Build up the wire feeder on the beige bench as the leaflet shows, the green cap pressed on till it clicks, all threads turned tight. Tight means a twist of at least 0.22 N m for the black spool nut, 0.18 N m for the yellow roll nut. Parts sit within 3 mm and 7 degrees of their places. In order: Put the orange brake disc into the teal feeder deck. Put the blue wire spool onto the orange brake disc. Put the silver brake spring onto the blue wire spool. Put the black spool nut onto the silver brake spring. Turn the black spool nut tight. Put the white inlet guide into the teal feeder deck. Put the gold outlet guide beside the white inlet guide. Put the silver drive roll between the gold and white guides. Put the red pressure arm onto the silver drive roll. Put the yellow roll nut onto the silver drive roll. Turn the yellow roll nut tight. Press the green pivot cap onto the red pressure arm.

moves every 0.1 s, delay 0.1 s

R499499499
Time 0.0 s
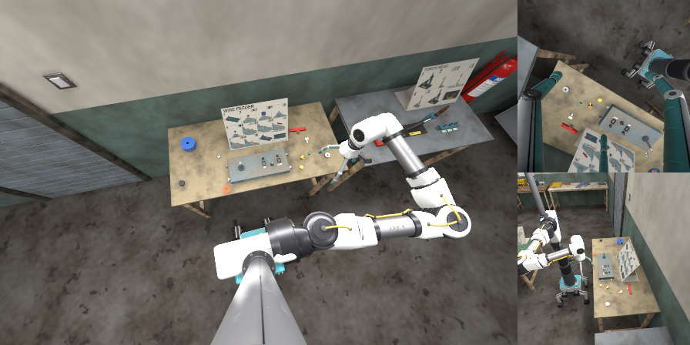C569 R593711340500600500403500476175t500404700i583548700m417548700e639649265

Rt500506500i495497500m505497500
Rt500512500i490494500m510494500
R499500499t500512500i490494500m510494500
Rt500511500i491495500m509495500
Rt500511500i490495500m510495500
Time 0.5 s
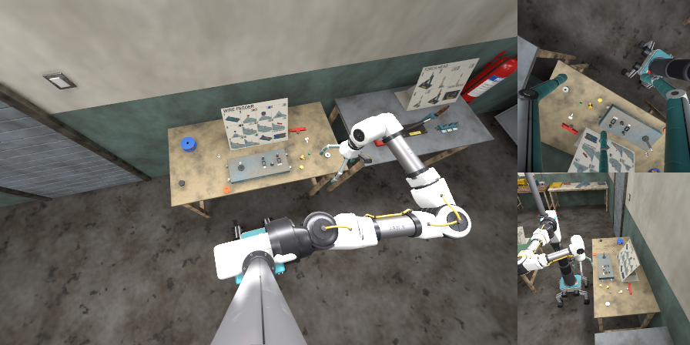C569 R593711340500600500403500476153t500417700i572542700m428542700e639649265

Rt500511500i491495500m509495500
Rt500511500i491495500m509495500
Rt500511500i491494500m509494500
Rt500511500i491494500m509494500
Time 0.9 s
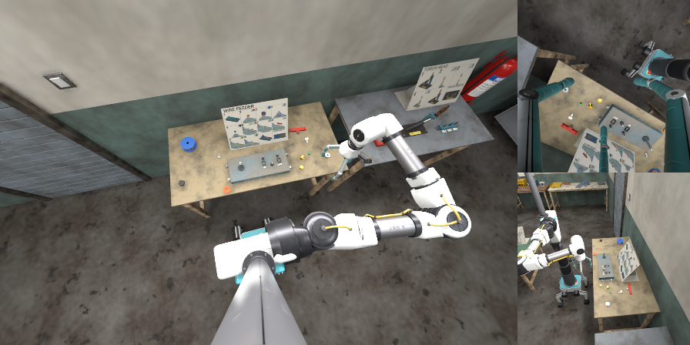C569 R593711340500600500403500476129t500430700i562536700m438536700e639649265

Rt500511500i490494500m510494500
R498497498t500511500i490495500m510495500
R497497497t500511500i490495500m510495500
Rt500512500i490494500m510494500
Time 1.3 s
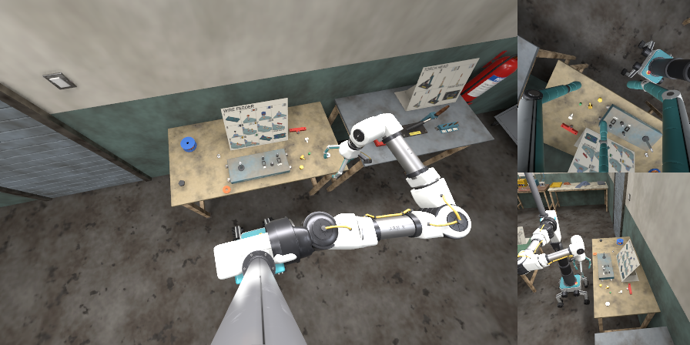C569 R593711340500600500403500476099t500445700i549528700m451528700e639649265

R498498498t500505500i490494500m510494500
Rt500505500i496497500m504497500
Rt500501500
Rt500510498i490494498m510494498
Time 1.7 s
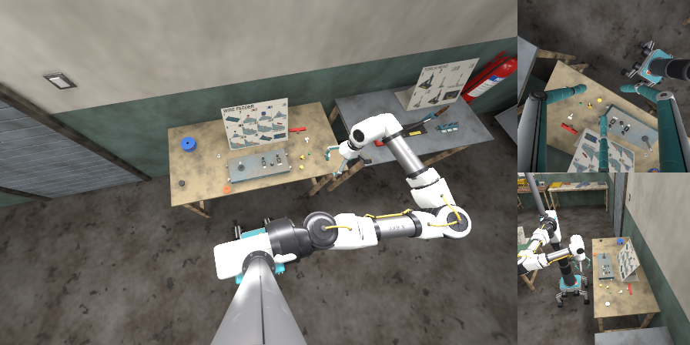C569 R593711339500600500403500476075t500456700i538522700m462522700e639649265

Rt500502500i498499500m502499500
R498499500500499500500t500509499i489494498m511494498
R495500502500497500500t500497501i504502501m496502501
R491502506500495499500
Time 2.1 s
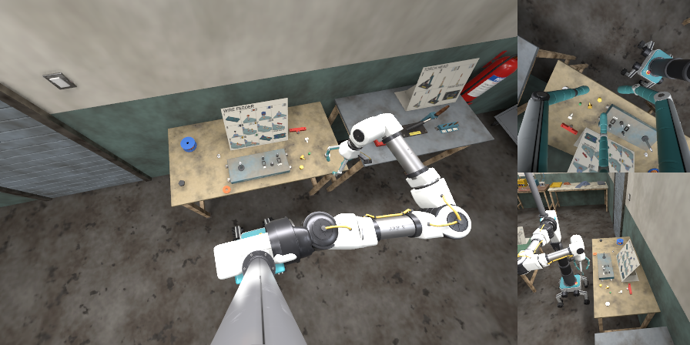C569 R593711340500600500403500476057t500464699i530517698m470517698e639649266

R486505510500491499500
R480508515500488499500
R474510518499484499500
R468512521499481499500
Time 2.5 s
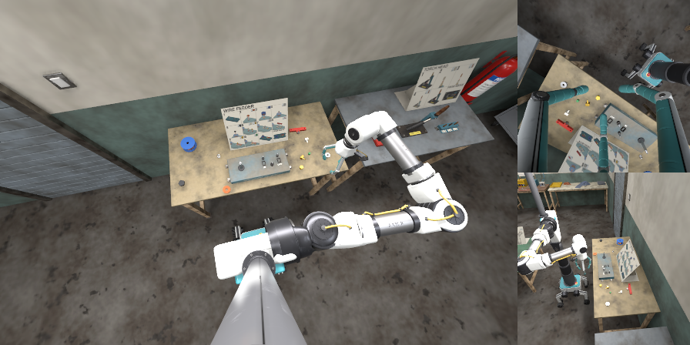C569 R588713344501600500406501466069t500459700i536520700m464520700e638650274

R463514523499478499500
R457517524499475499500
R450520524499473499500
R444522523499471499500
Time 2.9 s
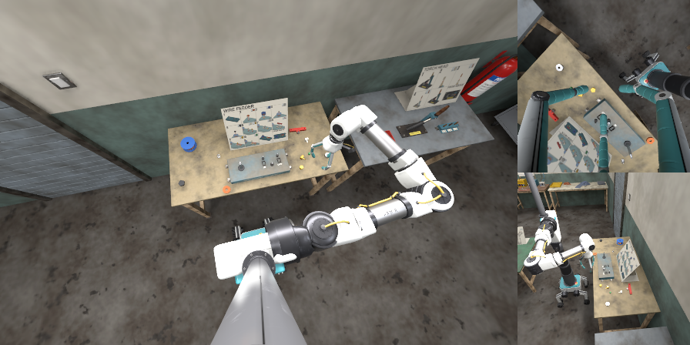C569 R576719352502600498418501442069t500459700i536520700m464520700e633652291

R438523521499469499500
R433524518499467500500
R429525514500466500500e463513556
R425526510500465500500e458513555
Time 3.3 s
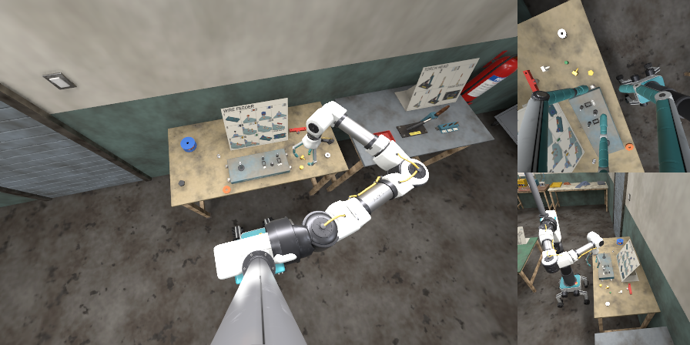C569 R555727359504600497445500417069t500459700i536520700m464520700e622657312

R422526505500465501500
R420526500499465501500
R421526495499465501500
R422525490500466502500
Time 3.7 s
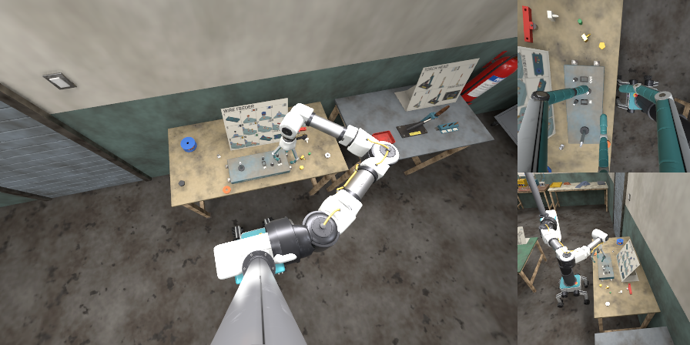C569 R530737361505600498483499401069t500459700i536520700m464520700e605663331

R424523485500467502500
R427520481500469503500
R432518478500471502500
R437516478500474503500
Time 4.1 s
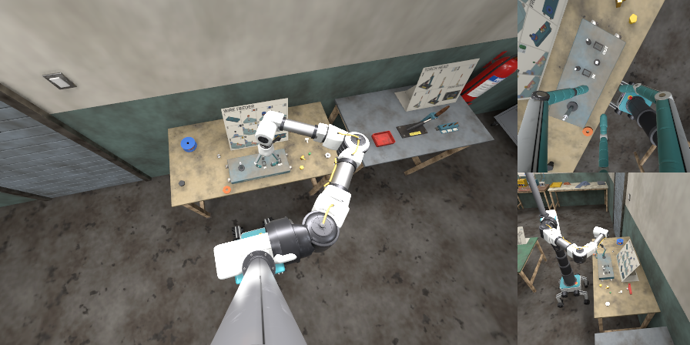C569 R505745357504600499522498402069t500459700i536520700m464520700e586669342

R444514477501476502500
R451512477501479502500
R458509479501482502500
R466507481500485502500
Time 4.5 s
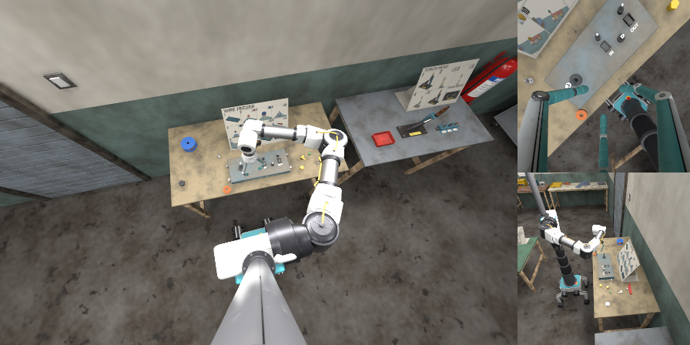C569 R486750350502600500548499412069t500459700i536520700m464520700e571673347

R474505485500489502500
R483503489500492501500
R490501494500496501500
hold
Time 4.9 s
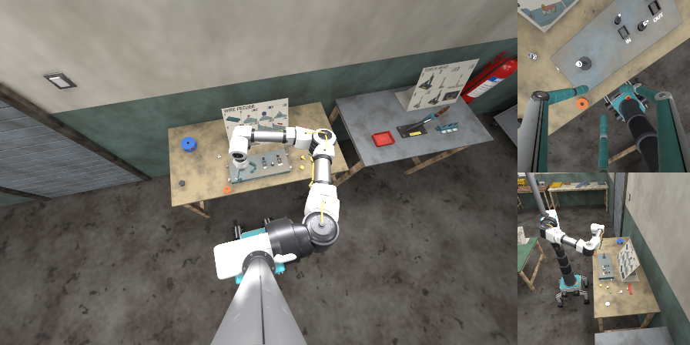C569 R478752345501600500559500419069t500459700i536520700m464520700e566675348

hold
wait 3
R499498498
Re502502500
Re502503501
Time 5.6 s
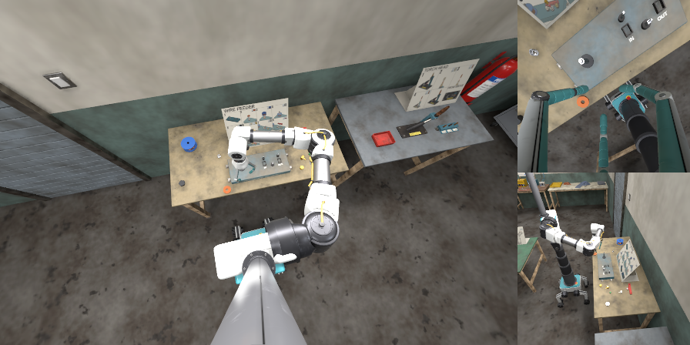C569 R477752345500600500559500420069t500459700i536520700m464520700e566675348

Re502505501
Re503506501
R500498499e503508501
Re502509502
